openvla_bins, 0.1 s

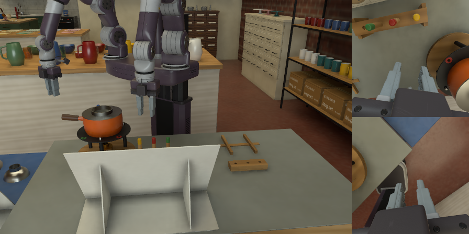R -562 -112 1343, 1 92 39, -87 -18 46, 25. L -108 -18 1072, 0 92 40, -96 -11 24, 34. Base. Camera 645, -1 -92 -38

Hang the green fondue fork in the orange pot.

128 128 128 128 128 128 68 141 136 117 128 134 130 92 128 128 128
